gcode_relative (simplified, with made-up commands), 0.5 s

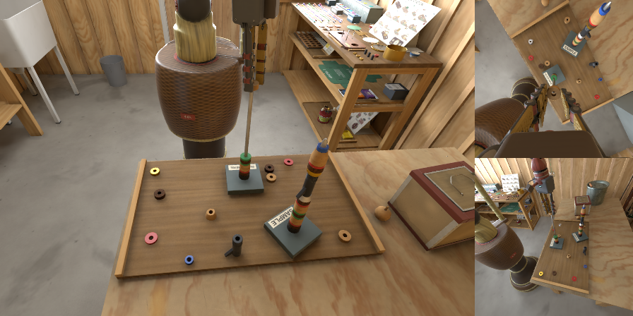R 488 279 361, 1 7 -100, 98 -18 -1, 30. Camera 1018 332 622, -72 -10 -69, -18 98 4

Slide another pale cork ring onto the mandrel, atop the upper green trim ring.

G91 G1 X-0.7 Y-1.2 Z-44.9 A4.8 B-0.6 C0.0 S25.7
